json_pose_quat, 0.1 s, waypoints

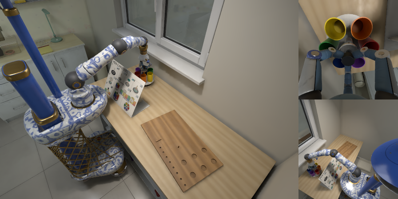R 656 99 889, 1 0 -100, -73 69 0, 23, tips 0 -20 131, 18 9 131, -16 8 130. Base. Camera -62 -865 1675, 45 55 -70, 78 -63 0
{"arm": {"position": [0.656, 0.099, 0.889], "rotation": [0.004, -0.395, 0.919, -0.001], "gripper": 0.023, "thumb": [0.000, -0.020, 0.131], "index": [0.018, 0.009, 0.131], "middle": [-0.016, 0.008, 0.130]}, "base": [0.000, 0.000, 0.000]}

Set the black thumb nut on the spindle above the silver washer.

{"arm": {"position": [0.656, 0.100, 0.887], "rotation": [0.004, -0.160, 0.987, -0.002], "gripper": 0.009, "thumb": [0.000, -0.009, 0.125], "index": [0.002, 0.000, 0.120], "middle": [-0.002, 0.001, 0.122]}}
